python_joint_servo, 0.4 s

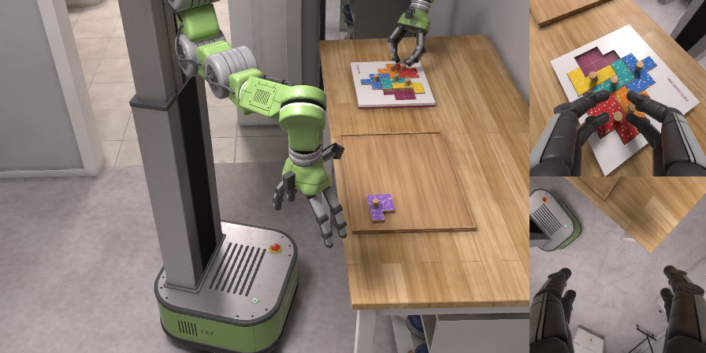R joints 46 3 84 23 55 -139 42, 426 -540 1068, 4 0 -100, 83 -56 3, 126, tips 18 -74 147, 18 74 147, -18 74 147, -18 -74 147. L joints 30 27 45 14 85 -147 16, 515 329 964, -18 -57 -81, -95 30 0, 23, tips 18 19 147, 18 -19 147, -18 -20 146, -18 20 146. Torso joints 804. Base. Camera 637 -1436 1923, -24 74 -63, 96 28 -4
right.servo_j([0.802, 0.059, 1.458, 0.404, 0.968, -2.430, 0.731])
right.gripper.move(0.126)
right.move_thumb(0.018, -0.074, 0.147)
right.move_index(0.018, 0.074, 0.147)
right.move_middle(-0.018, 0.074, 0.147)
right.move_ring(-0.018, -0.074, 0.147)
left.servo_j([0.521, 0.469, 0.791, 0.246, 1.490, -2.570, 0.283])
left.gripper.move(0.023)
left.move_thumb(0.018, 0.019, 0.147)
left.move_index(0.018, -0.019, 0.147)
left.move_middle(-0.018, -0.020, 0.146)
left.move_ring(-0.018, 0.020, 0.146)
torso.move(0.804)
base.move(0.000, 0.000, 0.000)

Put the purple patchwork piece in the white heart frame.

left.servo_j([0.521, 0.462, 0.850, 0.203, 1.516, -2.598, 0.312])
left.move_thumb(0.018, 0.020, 0.147)
left.move_index(0.018, -0.020, 0.147)
